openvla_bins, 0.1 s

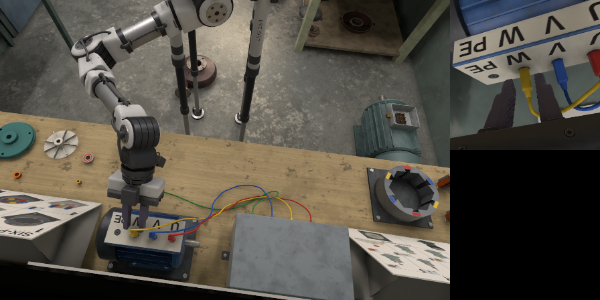R -209 172 638, -16 93 34, 98 19 -4, 25. Camera 854, 4 -46 -89

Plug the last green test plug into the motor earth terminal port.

129 116 132 130 119 129 58
